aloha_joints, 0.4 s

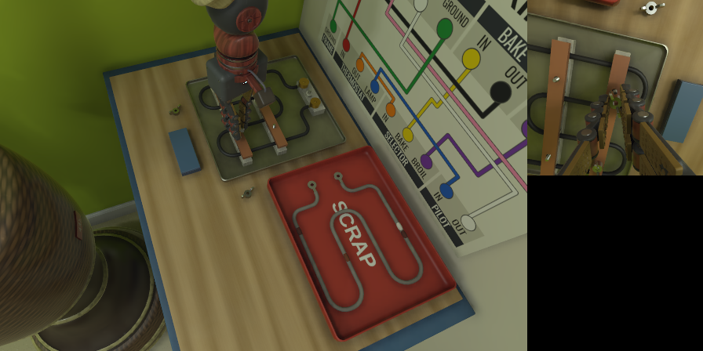R joints -8 14 35 91 -1 39 -101, 574 75 89, 0 -1 -100, -94 -33 0, 13. Torso joints 261. Camera 473 -305 651, 19 41 -89, 95 -30 7
[-0.138, 0.248, 0.614, 1.597, -0.009, 0.682, -1.764, 0.10, 0.261]

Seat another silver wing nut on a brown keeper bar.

[-0.130, 0.263, 0.626, 1.593, -0.010, 0.651, -1.771, 0.07, 0.261]
